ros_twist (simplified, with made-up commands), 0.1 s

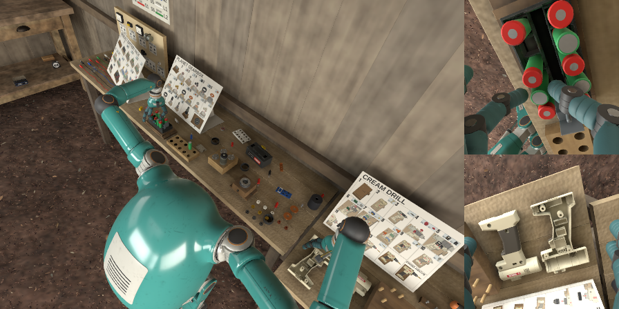R 257 -466 223, 0 0 -100, 27 96 0, 126, tips 0 -75 146, 12 74 147, -12 74 147. L 376 611 78, -4 -3 -100, 92 -38 -2, 45, tips 0 15 145, 12 -74 147, -12 -21 148. Base. Camera -263 -408 1075, 55 41 -73, 68 -72 11

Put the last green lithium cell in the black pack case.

right_twist: {linear: {x: 0.000, y: 0.000, z: 0.000}, angular: {x: 0.00, y: 0.00, z: 0.00}}
right_gripper: {position: 0.126}
right_thumb: {thumb_x: 0.000, thumb_y: 0.000, thumb_z: 0.000}
right_index: {index_x: 0.000, index_y: 0.000, index_z: 0.000}
right_middle: {middle_x: 0.000, middle_y: 0.000, middle_z: 0.000}
left_twist: {linear: {x: 0.001, y: -0.010, z: 0.111}, angular: {x: 0.00, y: 0.00, z: 0.00}}
left_gripper: {position: 0.046}
left_thumb: {thumb_x: 0.000, thumb_y: 0.000, thumb_z: 0.000}
left_index: {index_x: 0.000, index_y: 0.000, index_z: 0.000}
left_middle: {middle_x: 0.000, middle_y: 0.000, middle_z: 0.000}
cmd_vel: {linear: {x: 0.000, y: 0.000}, angular: {z: 0.00}}
